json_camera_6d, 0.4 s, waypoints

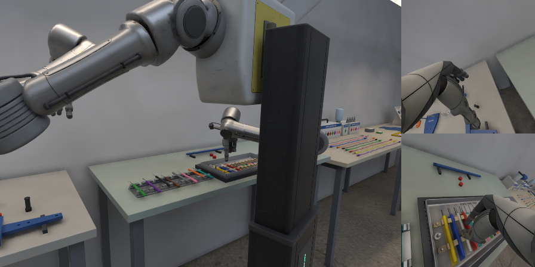R 128 119 1201, -5 99 13, 20 -12 97, 5, tips 16 36 134, 17 66 136, 6 48 79, -11 44 71. L -440 -66 788, -1 98 18, 77 13 -63, 104, tips 9 10 133, 25 -112 135, 6 -113 135, -11 -113 131. Base. Camera 1261, 2 -98 -18
{"right": {"position": [0.128, 0.119, 1.201], "rotation": [-0.978, -0.071, 0.194, 0.201, -0.122, 0.972], "gripper": 0.005, "thumb": [0.016, 0.036, 0.134], "index": [0.017, 0.066, 0.136], "middle": [0.006, 0.048, 0.079], "ring": [-0.011, 0.044, 0.071]}, "left": {"position": [-0.440, -0.066, 0.788], "rotation": [0.643, -0.133, 0.754, 0.766, 0.128, -0.630], "gripper": 0.104, "thumb": [0.009, 0.010, 0.133], "index": [0.025, -0.112, 0.135], "middle": [0.006, -0.113, 0.135], "ring": [-0.011, -0.113, 0.131]}, "base": [0.000, 0.000, 0.000]}

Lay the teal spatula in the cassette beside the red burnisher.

{"right": {"position": [0.108, 0.122, 1.186], "rotation": [-0.969, 0.013, -0.248, -0.248, -0.145, 0.958], "gripper": 0.005, "thumb": [0.016, 0.035, 0.135], "index": [0.017, 0.066, 0.136], "middle": [0.006, 0.047, 0.080], "ring": [-0.011, 0.044, 0.071]}, "left": {"position": [-0.439, -0.066, 0.788], "rotation": [0.643, -0.132, 0.754, 0.766, 0.129, -0.630], "gripper": 0.104, "thumb": [0.009, 0.010, 0.133], "index": [0.025, -0.112, 0.135], "middle": [0.006, -0.113, 0.135], "ring": [-0.011, -0.113, 0.131]}, "base": [0.000, 0.000, 0.000]}
